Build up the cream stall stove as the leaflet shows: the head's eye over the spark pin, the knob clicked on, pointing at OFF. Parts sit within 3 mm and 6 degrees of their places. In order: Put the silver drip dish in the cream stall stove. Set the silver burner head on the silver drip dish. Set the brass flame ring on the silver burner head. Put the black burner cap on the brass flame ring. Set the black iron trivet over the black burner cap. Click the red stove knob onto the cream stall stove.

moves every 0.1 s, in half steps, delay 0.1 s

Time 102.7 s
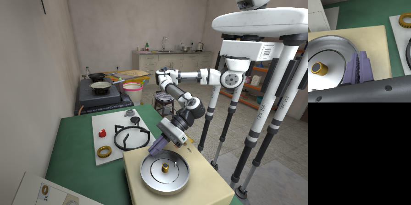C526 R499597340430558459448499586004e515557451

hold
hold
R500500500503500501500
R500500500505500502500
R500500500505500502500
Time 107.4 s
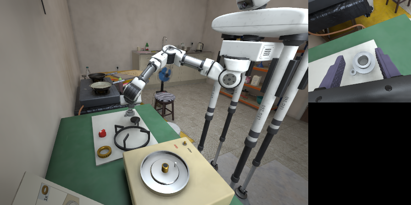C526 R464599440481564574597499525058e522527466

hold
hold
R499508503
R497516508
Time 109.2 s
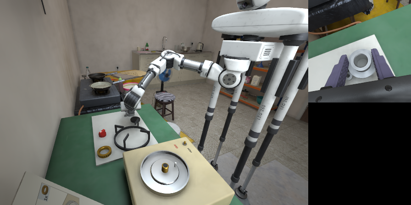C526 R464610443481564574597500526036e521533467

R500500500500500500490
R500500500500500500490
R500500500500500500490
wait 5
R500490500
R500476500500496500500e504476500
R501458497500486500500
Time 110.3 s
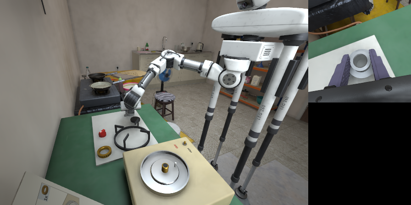C526 R464606443479564574596499528036e522531467

R503440492500476500500
R505424479500466500500
R510416463500458500500
R518422443500452500500
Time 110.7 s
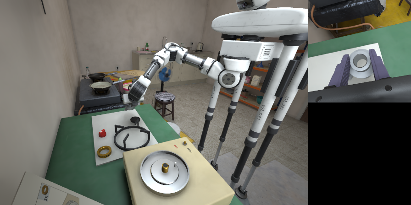C526 R465593439463565567587499549036e528519472

R524434429502450499500e525466519
R527448421502448499500e517488520
R529462420500448500500e511512526
R530472417500448500500e507510519
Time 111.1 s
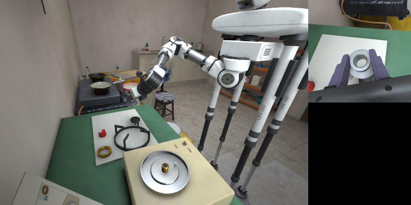C526 R471580421439565546559499581036e532515476

R531480417500448500500e503516514
R531486415500448500500e498526514
R531490417500448500500
R530494417500448500500
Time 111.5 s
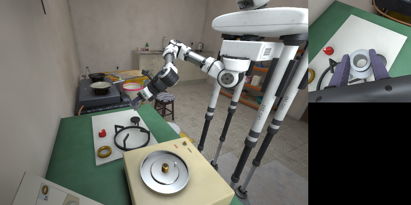C526 R477578405427565523529498596036e532519478

R531496419498446501500
R532500418498446501500
R532500418500448500500
R531500417499448498500
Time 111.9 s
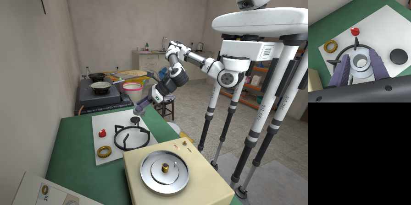C526 R483577388424564494491498600036e532520479

R534500417499448498500e498506501
R534500417500446500500e497502499
R534500417500446500500e495504496
R534500417499448498500e492506493
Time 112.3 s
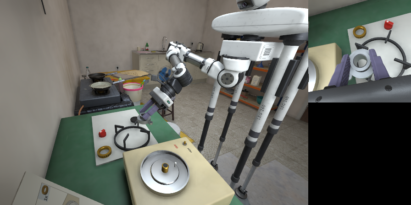C526 R492577368434565463450498586036e531521478

R535500415497448499500e488506486
R537500414498448501500e485504479
R538502411500448500500
R539504408499448498500
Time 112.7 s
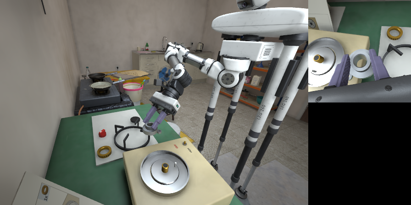C526 R499578349453565441421498561036e528521473

R539506406499448498500
R540510408500450500500
R538512411500452500500
R531516424500462500500
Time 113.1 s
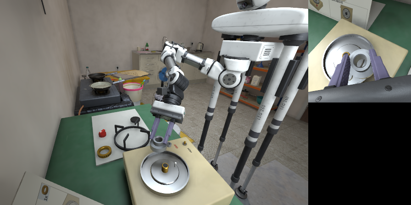C526 R507580332474566429406498533036e522519461

R524518441499472498500
R515520463499482498500
R507518483500488500500
R502510495
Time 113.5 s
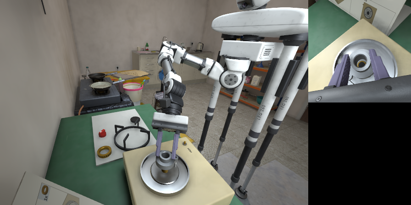C526 R511584323486566426401498517036e519520453

hold
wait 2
R500504500
R503508501
R503510501499500498500
